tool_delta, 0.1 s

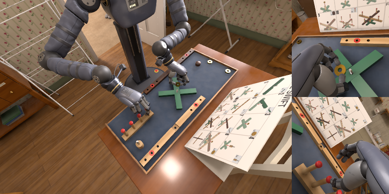R -98 519 251, 15 94 -31, 89 -27 -38, 46, tips 15 16 125, 24 77 126, 6 77 125, -10 40 66, -21 40 59. L 91 599 426, -5 94 -34, -97 3 23, 12, tips 18 -28 107, 18 -64 108, 6 -45 64, -10 -42 57, -22 -41 52. Base. Camera 659, -12 85 52, 99 14 0

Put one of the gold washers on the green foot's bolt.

R500500500500500500499t500500500i500500500m500500500r500500500l500500500 L505507506496500504488t500497498i501505498m500500500r500501500l500500500
